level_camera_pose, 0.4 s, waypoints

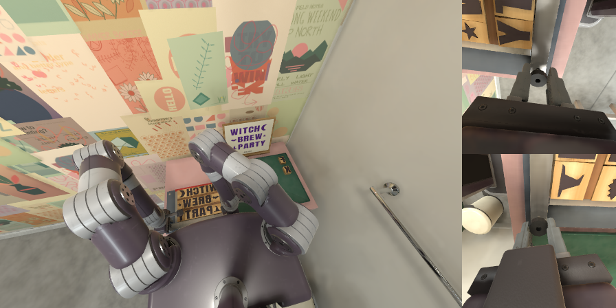R -2 833 219, 0 100 0, -42 0 91, 28. L -305 831 153, 0 100 0, 16 0 -99, 29. Base. Head -12 54. Camera 889, 0 81 58, 100 0 0
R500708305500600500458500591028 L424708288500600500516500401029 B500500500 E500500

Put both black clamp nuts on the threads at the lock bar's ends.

R499709305500600500419500559000 L423709289500600500562500422000
